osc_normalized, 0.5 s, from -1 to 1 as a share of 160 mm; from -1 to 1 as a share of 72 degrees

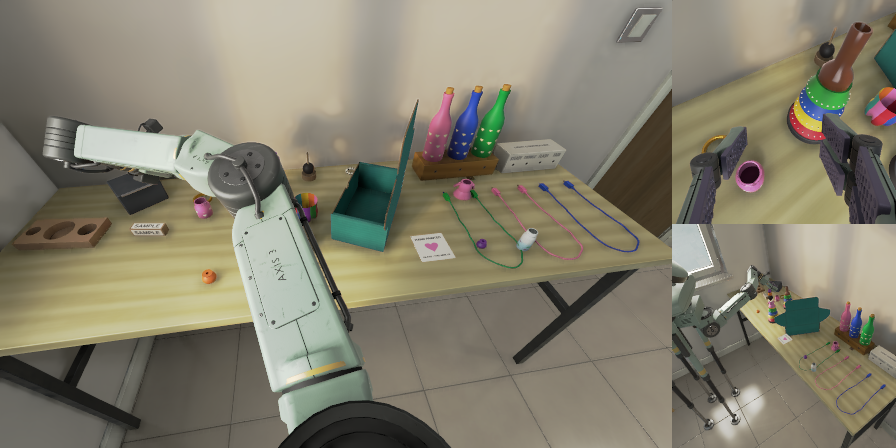R 729 499 154, 71 -27 -66, -26 -96 11, 68. Base. Camera 236 20 547, 70 17 -69, 24 -97 0

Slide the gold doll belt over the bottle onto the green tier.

[0.284, 0.448, -0.293, 0.001, 0.225, 0.390, -0.27, 0.000, 0.000, 0.000]
